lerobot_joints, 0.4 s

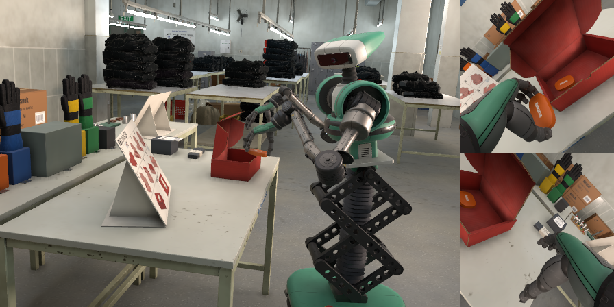R joints -10 43 40 139 59 -87 5, 391 -358 945, 9 1 -100, 99 14 9, 96, tips 15 -12 123, 21 105 125, 4 106 126, -13 107 122, -27 101 104. L joints 40 39 -42 140 27 -92 44, 420 67 919, 12 -4 -99, -94 32 -13, 73, tips 16 -3 124, 21 -91 125, 4 -91 126, -13 -85 122, -28 -86 110. Torso joints 216. Base. Camera 560 1918 1305, -1 -98 -21, -100 0 5
{"right_j1.pos": -10.0, "right_j2.pos": 42.5, "right_j3.pos": 39.5, "right_j4.pos": 139.2, "right_j5.pos": 59.1, "right_j6.pos": -86.9, "right_j7.pos": 5.3, "right_grip.pos": 100, "right_thumb_x.pos": 14.9, "right_thumb_y.pos": -12.0, "right_thumb_z.pos": 123.1, "right_index_x.pos": 21.0, "right_index_y.pos": 104.8, "right_index_z.pos": 124.5, "right_middle_x.pos": 3.6, "right_middle_y.pos": 106.3, "right_middle_z.pos": 125.5, "right_ring_x.pos": -13.1, "right_ring_y.pos": 107.4, "right_ring_z.pos": 121.6, "right_little_x.pos": -27.1, "right_little_y.pos": 101.3, "right_little_z.pos": 103.8, "left_j1.pos": 40.1, "left_j2.pos": 39.1, "left_j3.pos": -41.7, "left_j4.pos": 140.1, "left_j5.pos": 26.9, "left_j6.pos": -91.8, "left_j7.pos": 43.8, "left_grip.pos": 76, "left_thumb_x.pos": 16.1, "left_thumb_y.pos": -3.0, "left_thumb_z.pos": 124.4, "left_index_x.pos": 21.0, "left_index_y.pos": -91.4, "left_index_z.pos": 125.2, "left_middle_x.pos": 4.1, "left_middle_y.pos": -91.4, "left_middle_z.pos": 125.6, "left_ring_x.pos": -12.8, "left_ring_y.pos": -85.5, "left_ring_z.pos": 121.9, "left_little_x.pos": -27.5, "left_little_y.pos": -86.4, "left_little_z.pos": 110.1, "t1.pos": 216.5, "forward.pos": 0.0, "left.pos": 0.0, "turn_left.pos": 0.0}

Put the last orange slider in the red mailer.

{"right_j1.pos": -10.1, "right_j2.pos": 42.4, "right_j3.pos": 39.6, "right_j4.pos": 139.2, "right_j5.pos": 59.1, "right_j6.pos": -86.9, "right_j7.pos": 5.3, "right_grip.pos": 100, "right_thumb_x.pos": 14.8, "right_thumb_y.pos": -12.0, "right_thumb_z.pos": 123.1, "right_index_x.pos": 21.3, "right_index_y.pos": 105.2, "right_index_z.pos": 124.5, "right_middle_x.pos": 3.5, "right_middle_y.pos": 106.4, "right_middle_z.pos": 125.5, "right_ring_x.pos": -12.7, "right_ring_y.pos": 106.9, "right_ring_z.pos": 122.0, "right_little_x.pos": -27.9, "right_little_y.pos": 104.5, "right_little_z.pos": 101.8, "left_j1.pos": 46.1, "left_j2.pos": 22.4, "left_j3.pos": -55.9, "left_j4.pos": 134.3, "left_j5.pos": 16.1, "left_j6.pos": -98.1, "left_j7.pos": 46.8, "left_grip.pos": 61, "left_thumb_x.pos": 16.1, "left_thumb_y.pos": -22.1, "left_thumb_z.pos": 123.4, "left_index_x.pos": 19.9, "left_index_y.pos": -78.6, "left_index_z.pos": 125.7, "left_middle_x.pos": 4.8, "left_middle_y.pos": -86.1, "left_middle_z.pos": 125.3, "left_ring_x.pos": -12.8, "left_ring_y.pos": -85.3, "left_ring_z.pos": 121.9, "left_little_x.pos": -27.9, "left_little_y.pos": -87.9, "left_little_z.pos": 109.6, "t1.pos": 216.5, "forward.pos": -0.1, "left.pos": 0.3, "turn_left.pos": 0.0}
